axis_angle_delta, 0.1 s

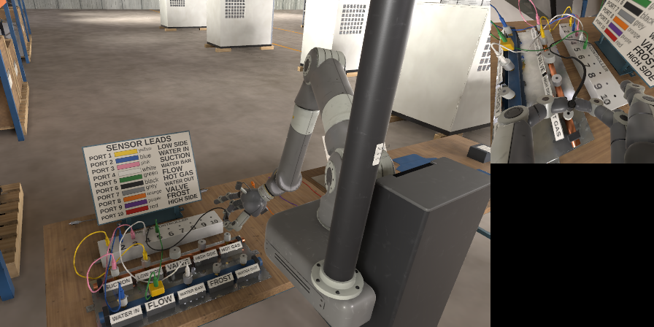R 556 54 133, 36 68 -64, 90 -42 6, 7, tips 0 -18 157, 30 95 176, 0 12 160, -30 94 176. Base. Camera -364 541 898, 76 -47 -45, -51 -86 3

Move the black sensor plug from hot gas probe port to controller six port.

position: 0.0 0.1 0.7; rotation: 0.70 0.49 0.52 0.2; gripper: 0.0; thumb: 0.0 1.5 -0.8; index: 0.0 0.0 0.0; middle: 0.0 -2.4 -1.6; ring: 0.0 0.0 0.0
base: 0.0 0.0 0.0
